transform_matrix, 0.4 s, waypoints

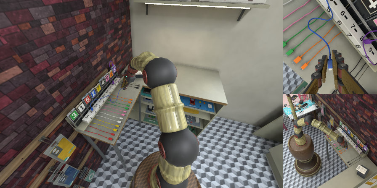R 711 -127 126, 33 25 -91, 94 -6 33, 11. Base. Camera 44 144 766, 58 -39 -72, -56 -83 0
matrix: -0.031 0.943 0.332 0.711 0.967 -0.056 0.249 -0.127 0.254 0.329 -0.910 0.126; gripper: 0.011
base: 0.000 0.000 0.000

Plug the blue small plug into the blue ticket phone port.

matrix: 0.107 0.800 0.590 0.714 0.770 -0.442 0.459 -0.056 0.628 0.405 -0.664 0.176; gripper: 0.000
